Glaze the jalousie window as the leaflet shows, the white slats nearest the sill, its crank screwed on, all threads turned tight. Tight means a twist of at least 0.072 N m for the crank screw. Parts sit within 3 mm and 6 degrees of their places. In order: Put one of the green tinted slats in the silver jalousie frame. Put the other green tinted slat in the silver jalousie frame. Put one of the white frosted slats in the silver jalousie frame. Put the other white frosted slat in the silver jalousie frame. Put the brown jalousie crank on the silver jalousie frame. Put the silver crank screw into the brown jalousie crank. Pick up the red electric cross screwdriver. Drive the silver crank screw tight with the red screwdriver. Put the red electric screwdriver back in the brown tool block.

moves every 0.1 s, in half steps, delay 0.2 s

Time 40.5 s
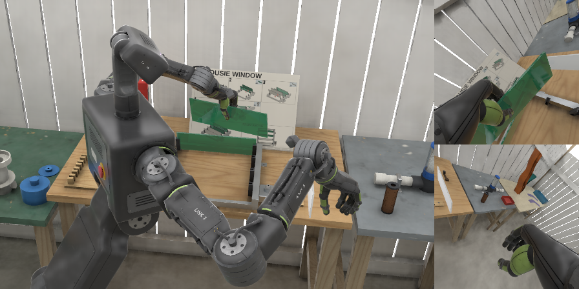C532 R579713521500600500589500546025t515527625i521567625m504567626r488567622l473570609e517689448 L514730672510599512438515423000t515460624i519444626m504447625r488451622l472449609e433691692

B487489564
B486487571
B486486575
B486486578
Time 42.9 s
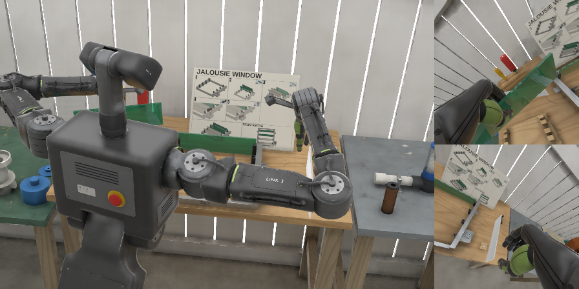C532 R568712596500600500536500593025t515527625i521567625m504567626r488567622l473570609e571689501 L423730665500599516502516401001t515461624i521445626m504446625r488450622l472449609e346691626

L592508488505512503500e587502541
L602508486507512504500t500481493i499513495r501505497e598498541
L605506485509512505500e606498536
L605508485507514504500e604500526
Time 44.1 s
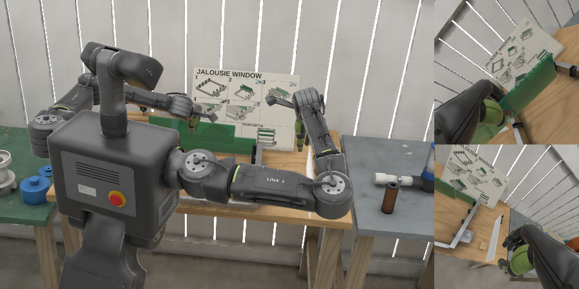C532 R569713596500600500536500593025t515527625i521567625m504567626r488567622l473570609e571689501 L488737658495595530473528408001t515461624i521445626m504446625r487450622l472449609e406693640

L550510499504506500500e544506485
Re500502500 L539522498504506502500e536512487
L521522502e520510492
L504522505
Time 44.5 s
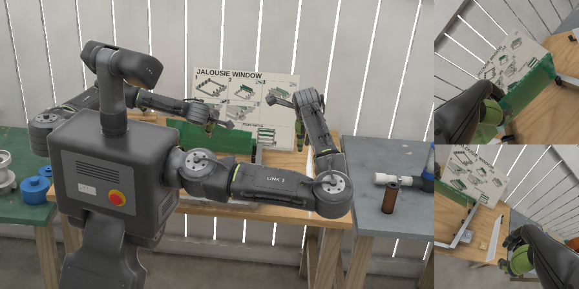C532 R569713596500600500536500593025t515527625i521567625m504567626r488567622l473570609e571688501 L501740657495594533468529410001t515461624i521445626m504446625r487450622l472449609e419695636

L499512506
L497514505
L498510504t501482493i499514494r501505498
L496510503
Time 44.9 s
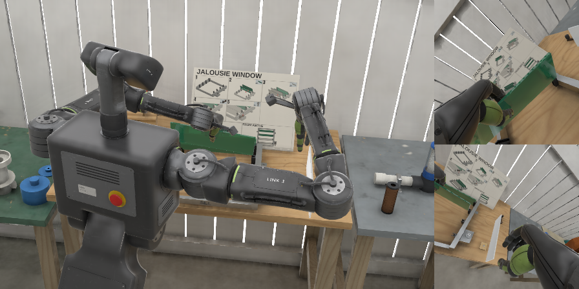C532 R569713596500600500536500593025t515527625i521567625m504567626r488567622l473570609e571689501 L504745658495594533467530411001t515461624i521445626m504446625r487450622l472449609e422697635

L496508503
L496506503
L497504501
hold
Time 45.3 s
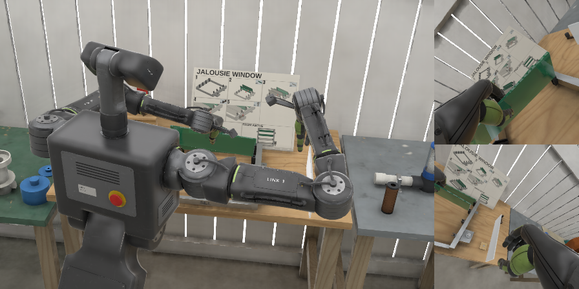C532 R569713596500600500536500593025t515527625i521567625m504567626r488567622l473570609e571689501 L504747659495594533467530411001t515461624i521445626m505446625r487451622l472449609e422699635

Lm500501500
hold
hold
hold
hold
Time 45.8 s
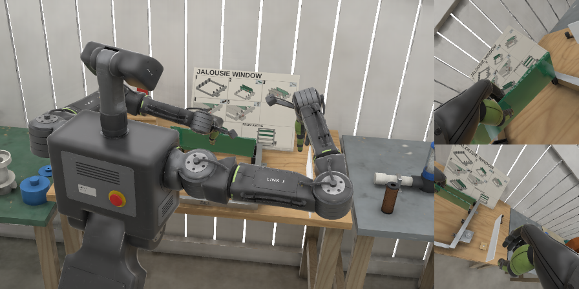C532 R569713596500600500536500593025t515527625i521567625m504567626r488567622l473570609e571689501 L504748660496594533467530411001t515461624i521445626m504446625r487451622l472449609e422700635

L495496497
hold
hold
L496496498
hold
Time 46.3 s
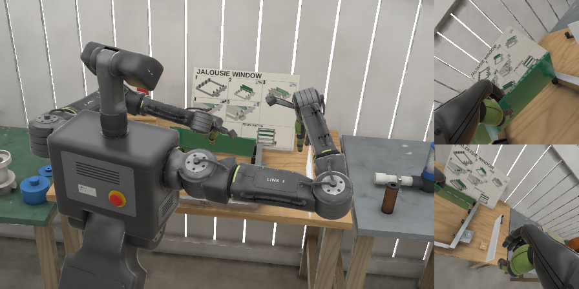C532 R569713596500600500536500593025t515527625i521567625m504567626r488567622l473570609e571689501 L503748659496594533467530411001t515461624i521445626m504446625r487451622l472449609e421700635

hold
L497498501500498500500
L499498502500496500500
L501500503500494500500
L501500503499494497500
L499500502499494497500
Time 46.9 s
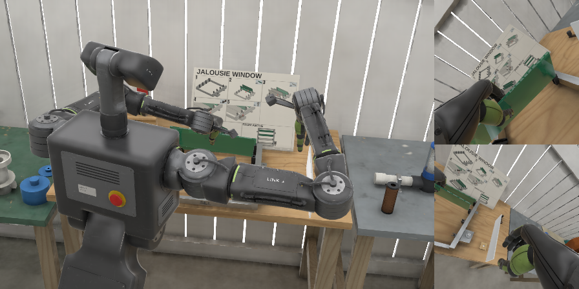C532 R569713596500600500536500593025t515527625i521567625m504567626r488567622l473570609e571689501 L503748660495594533469530410001t515461624i521445626m504446625r487451622l472449609e422700635

L498500504500496500500
L498502504
L497506501
L497508501
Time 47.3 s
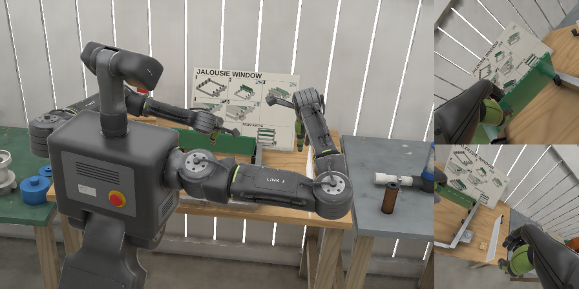C532 R569713596500600500536500593025t515527625i521567625m504567626r488567622l473570609e571689501 L504749661494594532472530409001t515461624i521445626m504446625r487451622l472449609e423701634

L497508501
L498504504
L497502505
L497500505
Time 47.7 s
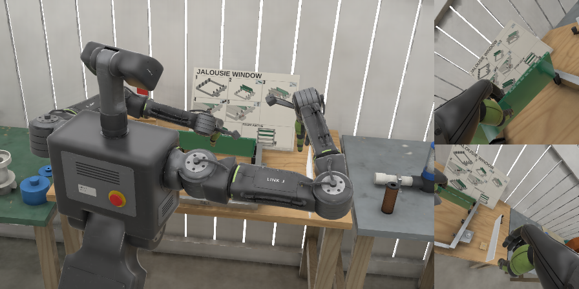C532 R569713596500600500536500593025t515527625i521567625m504567626r488567622l473570609e571689501 L504751662494594532472530409001t515461624i521445626m504446625r487451622l472449609e424702634

L497498505
L500500500
L502504496
L503506495501498498500
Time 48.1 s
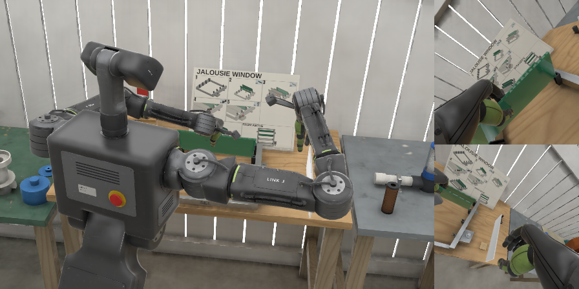C532 R569713596500600500536500593025t515527625i521567625m504567626r488567622l473570609e571689501 L504752663494594532472530409001t515461624i521445626m504446625r487451622l472449609e424702634

L505504496
L502504496500500496500
L498502499e495500502
L496500500499502497500e494496503
